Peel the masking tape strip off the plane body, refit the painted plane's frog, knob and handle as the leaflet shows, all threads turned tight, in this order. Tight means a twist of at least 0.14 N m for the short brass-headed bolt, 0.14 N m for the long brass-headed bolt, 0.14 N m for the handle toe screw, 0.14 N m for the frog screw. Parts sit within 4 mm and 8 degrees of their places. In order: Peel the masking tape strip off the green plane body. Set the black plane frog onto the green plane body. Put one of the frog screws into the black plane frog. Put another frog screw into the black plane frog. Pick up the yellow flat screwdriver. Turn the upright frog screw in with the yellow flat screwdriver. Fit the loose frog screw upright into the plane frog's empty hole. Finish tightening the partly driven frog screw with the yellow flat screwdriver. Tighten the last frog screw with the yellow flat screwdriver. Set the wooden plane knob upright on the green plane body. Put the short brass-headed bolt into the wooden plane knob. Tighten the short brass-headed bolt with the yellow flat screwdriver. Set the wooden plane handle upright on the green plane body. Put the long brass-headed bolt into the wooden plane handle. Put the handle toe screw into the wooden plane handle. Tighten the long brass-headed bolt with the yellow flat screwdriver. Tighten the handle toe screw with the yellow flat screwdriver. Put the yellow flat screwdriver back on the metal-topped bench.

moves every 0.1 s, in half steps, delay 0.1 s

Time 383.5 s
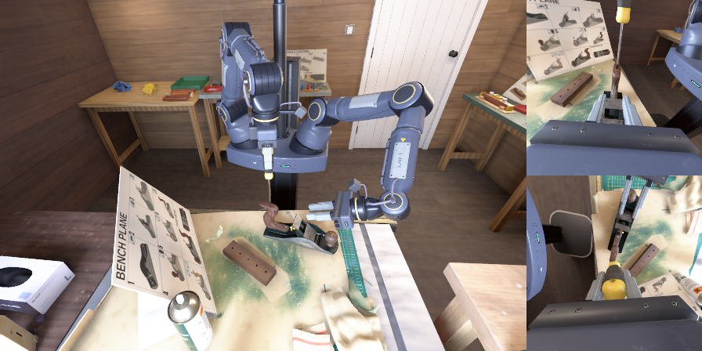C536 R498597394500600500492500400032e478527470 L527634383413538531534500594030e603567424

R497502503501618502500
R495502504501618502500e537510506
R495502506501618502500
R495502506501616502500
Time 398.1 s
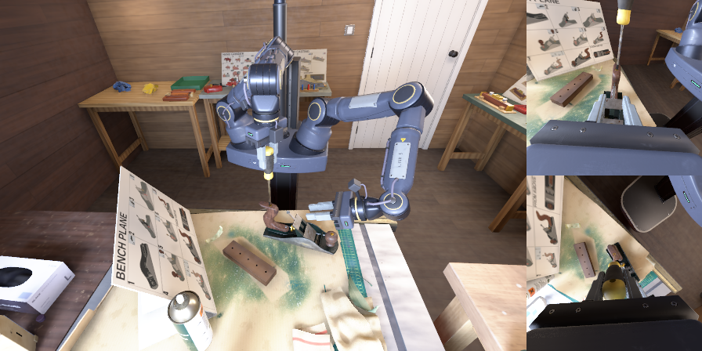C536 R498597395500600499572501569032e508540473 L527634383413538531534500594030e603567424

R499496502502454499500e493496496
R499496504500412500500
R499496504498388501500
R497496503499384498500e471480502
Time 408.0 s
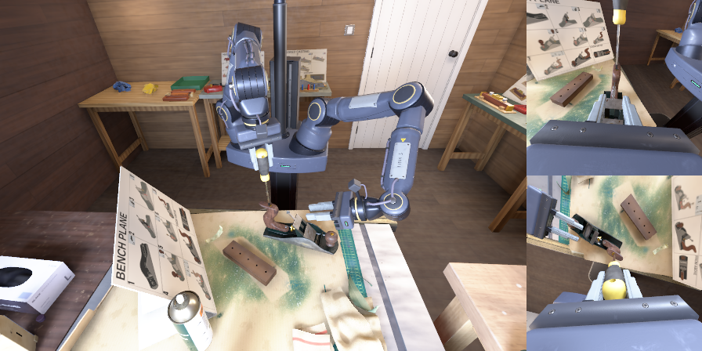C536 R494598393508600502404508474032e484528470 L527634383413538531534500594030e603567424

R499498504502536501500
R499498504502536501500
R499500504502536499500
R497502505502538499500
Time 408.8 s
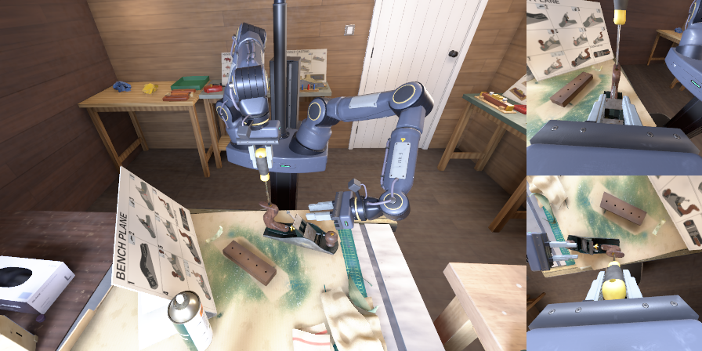C536 R494598394507600502403507522032e487529471 L527634383413538531534500594030e603567424

hold
hold
R499494502500494500500
R501490504500488500500
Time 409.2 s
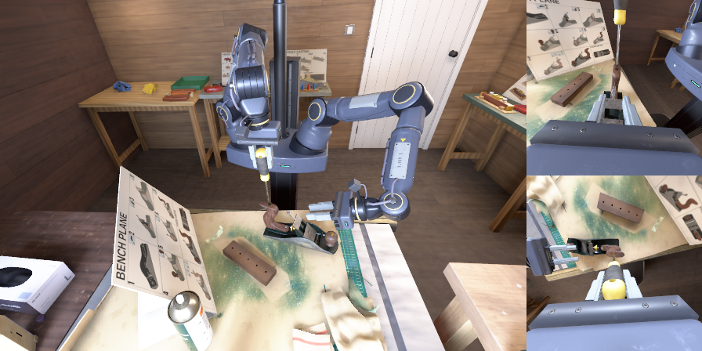C536 R494598394507600502404506526032e487529471 L527634383413538531534500594030e603567424

R508480506497496505500
R519472507495500512500
R538468501495480510500
R551468489497452505500
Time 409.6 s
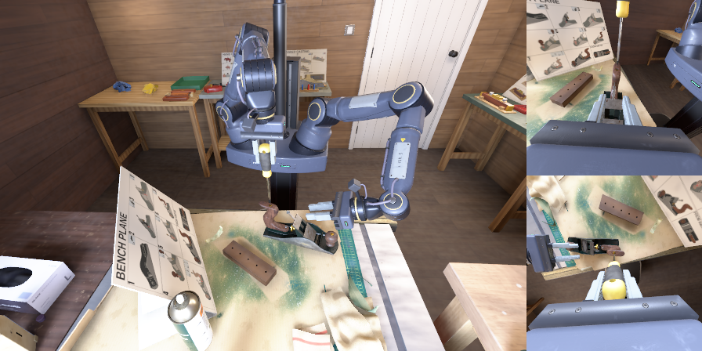C536 R497594394502600500402502521032e489529472 L527634383413538531534500594030e603567424

R555468482499442502500
R551472481500450500500
R533482490500470500500
hold
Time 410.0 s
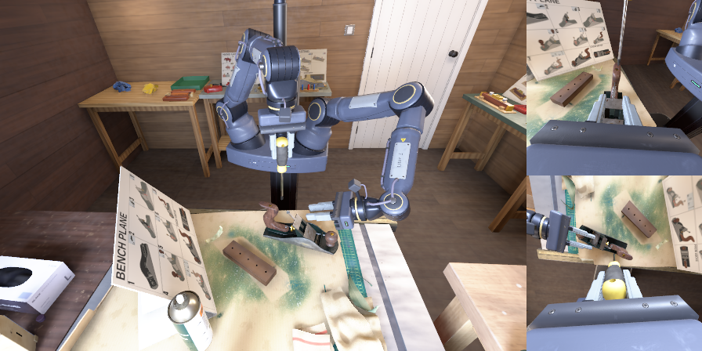C536 R508588391500600500401500485032e491533468 L527634383413538531534500594030e603567424

hold
hold
hold
R499500502500460500500
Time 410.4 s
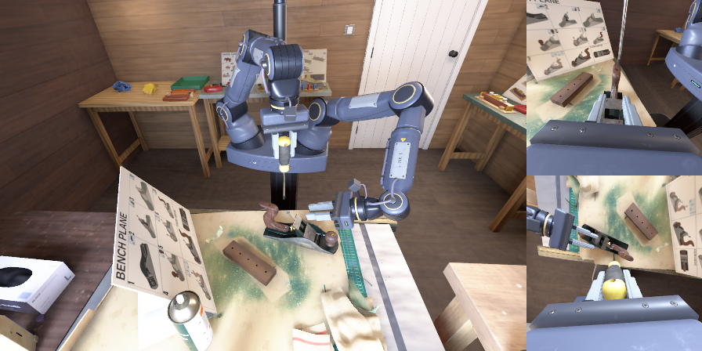C536 R509588391500600500401500484032e491533467 L527634383413538531534500594030e603567424

R501504502500420500500e490500495
R499506502499402498500
R499506504500398500500
R499504502500400500500
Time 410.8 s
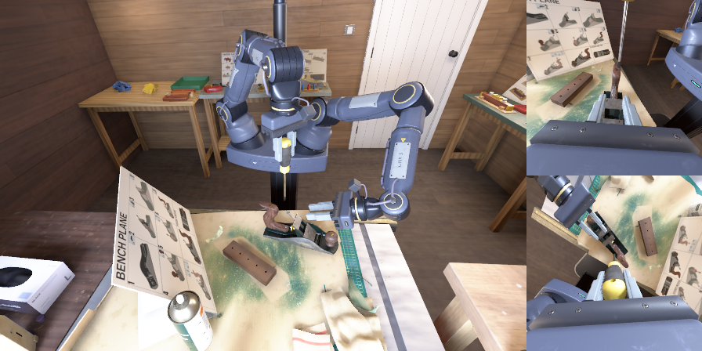C536 R509589390501600501424501435032e489533467 L527634383413538531534500594030e603567424

R499504502500400500500
R499506502499398498500e486500494
R499506502499406498500
R499502504498440501500
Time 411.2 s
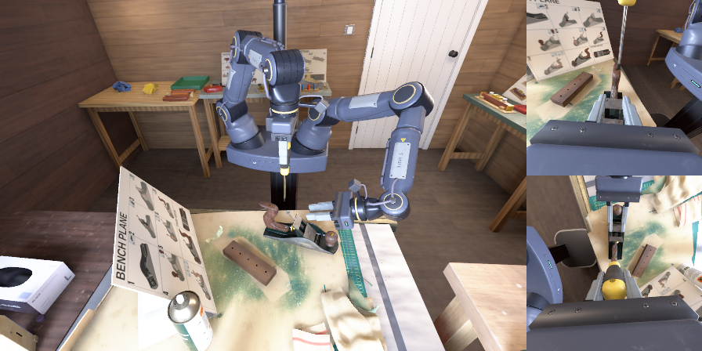C536 R509590390500600501485501401032e485532465 L527634383413538531534500594030e603567424

hold
R499498504500496500500
R499498502
hold
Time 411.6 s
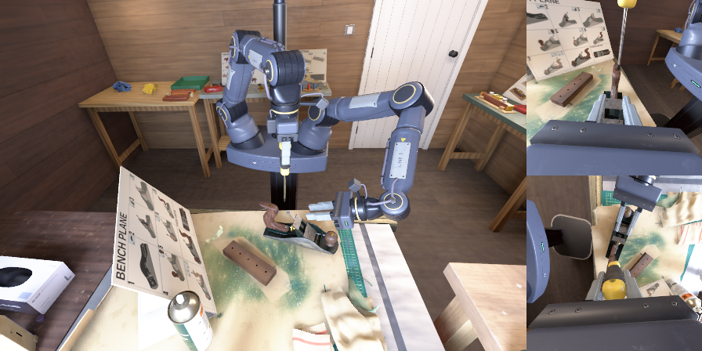C536 R509591391500600501504501400032e484532465 L527634383413538531534500594030e603567424

R499498502500492500500
R499502504500460500500
R499504504500424500500
R497504503500404500500
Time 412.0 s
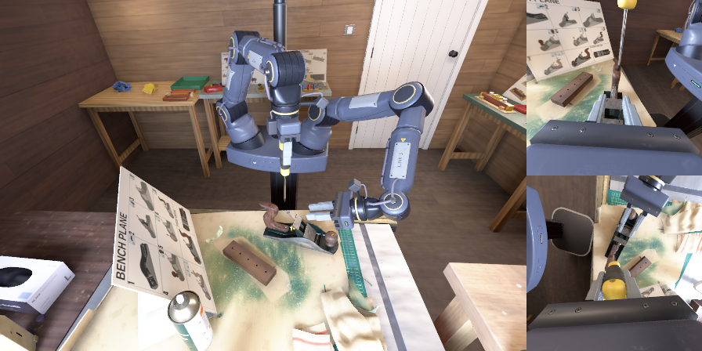C536 R509591390500600501523501403032e484532464 L527634383413538531534500594030e603567424

R497504503499400498500
R499506502499398498500e486500494
R499506504500400500500
R501506504498398501500
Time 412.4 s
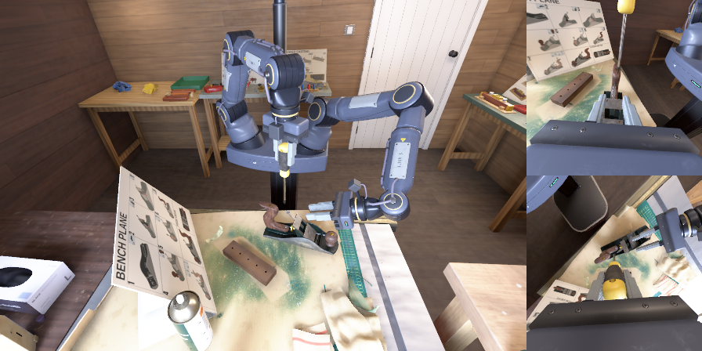C536 R509593390500600501581501441032e479532463 L527634383413538531534500594030e603567424

R499504504498404499500
R497502503499438498500
R497498503500474500500
hold
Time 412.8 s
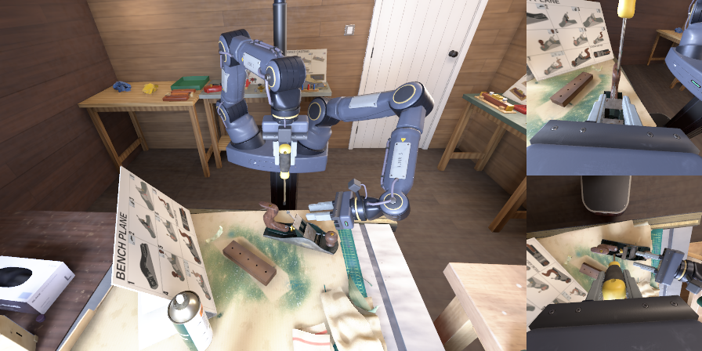C536 R509594391500600500600500491032e476531462 L527634383413538531534500594030e603567424

hold
R492518507498502494500
R485538506497502490500
R487550506497500490500
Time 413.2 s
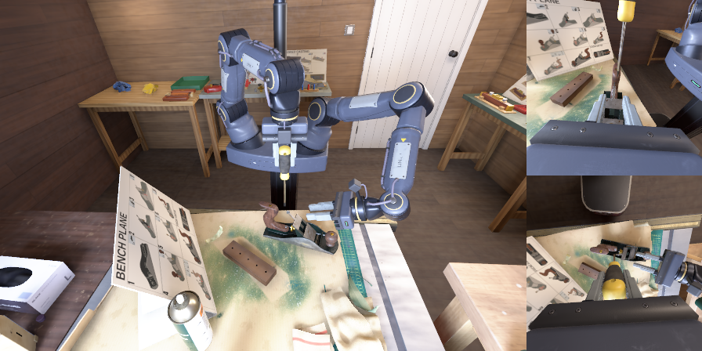C536 R509596391502600499600498492032e475531462 L527634383413538531534500594030e603567424

R497552503
R503556503
R502558501e515514487
R502556501
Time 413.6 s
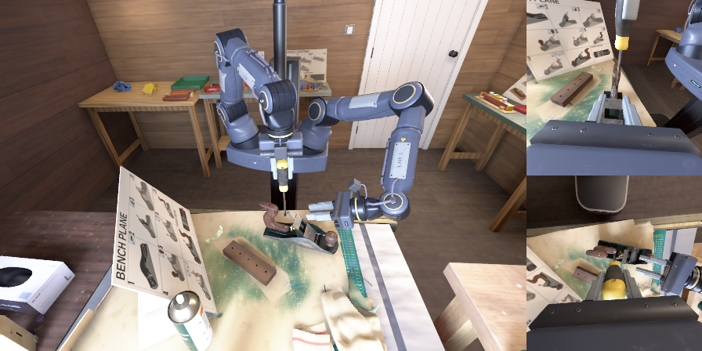C536 R508608391505600499600495492032e473531462 L527634383413538531534500594030e603567424

R501552502
R501532502
hold
hold
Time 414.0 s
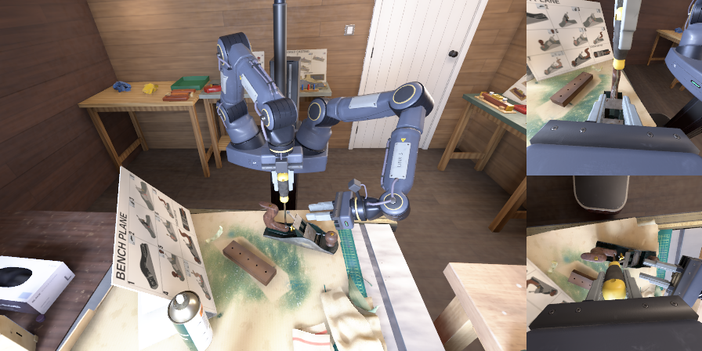C536 R509617391505600499600495492032e475533460 L527634383413538531534500594030e603567424

hold
R497500503
R499502502
R499504502
R499504502
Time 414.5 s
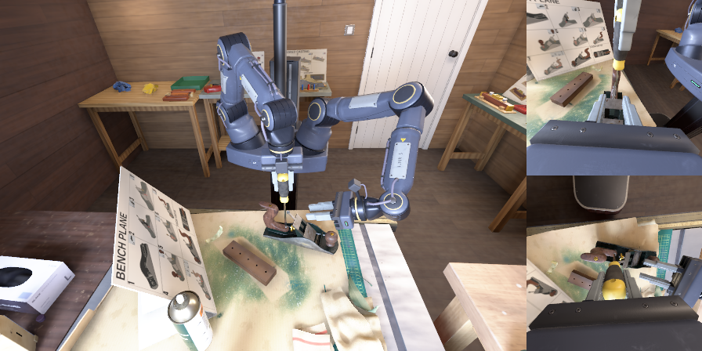C536 R509617391505600499600495492032e475533460 L527634383413538531534500594030e603567424

R499506502
R499498502
hold
hold
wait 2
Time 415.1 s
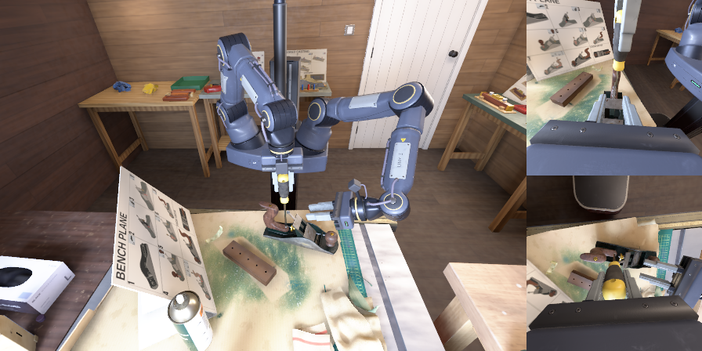C536 R509618391505600499600495492032e475533459 L527634383413538531534500594030e603567424

hold
R497500505
R495500506500508500500
R495500506502546499500
R497500503506590498500
R499502502508612500500
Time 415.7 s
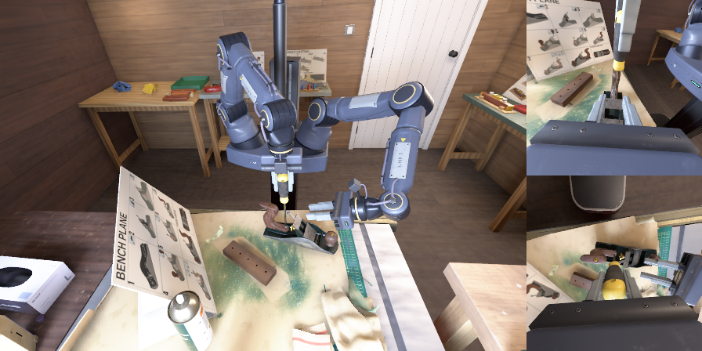C536 R508618391505600498598494480031e475533460 L527634383413538531534500594030e603567424

R499502504508618500500e540506507
R500502506506616498500
R500502506506618498500
R499502504508618498500e537510506
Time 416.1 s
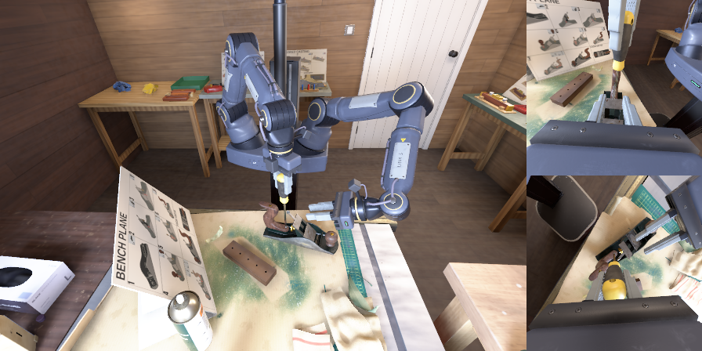C536 R508618391505600498553496415031e481533463 L527634383413538531534500594030e603567424

R499502502508618498500
R499502502508616498500
R499502504508614498500e537512506
R499502504506614498500
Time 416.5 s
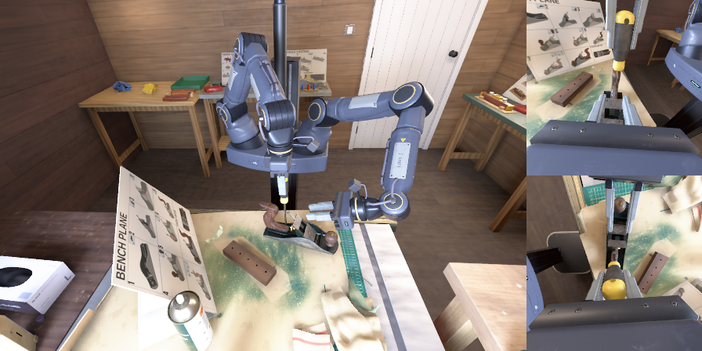C536 R509618391506600498472500404031e488534465 L527634383413538531534500594030e603567424

R499502504506616498500
R499502502508616498500
R499502502508618498500e538520503
R499502502506616498500
